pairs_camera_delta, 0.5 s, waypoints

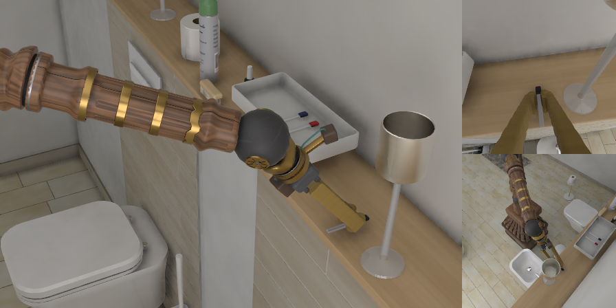R 229 120 1359, 56 45 69, 46 53 -72, 8. Camera 934, 1 -81 -59

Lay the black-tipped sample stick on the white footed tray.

position x=-28 y=-156 z=+59 rotation rx=+0.4 ry=-0.9 rz=-0.9 grip=+1
